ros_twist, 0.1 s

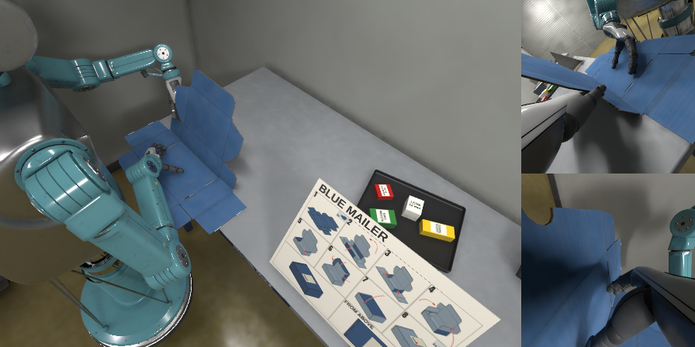R 350 49 796, 71 3 -70, 0 100 5, 96, tips 15 -12 123, 21 98 126, 4 106 125. L 500 207 820, 0 0 -100, 18 98 0, 29, tips 56 -104 74, 27 -143 97, 4 -153 102. Base. Camera 98 -679 1622, 42 45 -79, 74 -68 1

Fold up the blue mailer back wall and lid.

right_twist: {linear: {x: 0.000, y: 0.000, z: 0.000}, angular: {x: 0.00, y: 0.00, z: 0.00}}
right_gripper: {position: 0.084}
right_thumb: {thumb_x: 0.000, thumb_y: 0.000, thumb_z: 0.000}
right_index: {index_x: 0.000, index_y: 0.000, index_z: 0.000}
right_middle: {middle_x: 0.000, middle_y: 0.000, middle_z: 0.000}
left_twist: {linear: {x: -0.003, y: 0.002, z: -0.004}, angular: {x: 0.00, y: 0.00, z: 0.00}}
left_gripper: {position: 0.029}
left_thumb: {thumb_x: 0.000, thumb_y: 0.000, thumb_z: 0.000}
left_index: {index_x: 0.000, index_y: 0.000, index_z: 0.000}
left_middle: {middle_x: 0.000, middle_y: 0.000, middle_z: 0.000}
cmd_vel: {linear: {x: 0.000, y: 0.000}, angular: {z: 0.00}}
